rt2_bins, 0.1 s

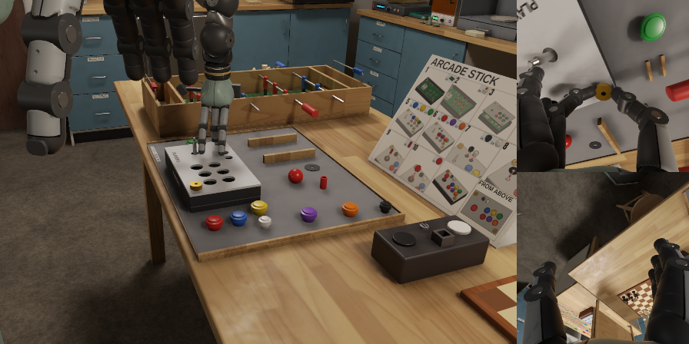R 493 -264 417, 0 0 -100, 0 100 0, 126, tips 0 -75 145, 23 74 147, 0 74 147, -23 74 147. L 317 491 76, 0 0 -100, -11 99 0, 18, tips 0 19 145, 23 -81 144, 0 -16 146, -23 -81 144. Base. Camera 655 -545 507, -20 88 -44, 97 23 2

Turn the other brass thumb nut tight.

0 128 128 128 128 128 128 0 128 128 128 128 128 128 128 128 128 128 128 128 128 128 128 128 128 128 248 128 132 130 128 127 127 128 122 131 128 127 127 128 128 128
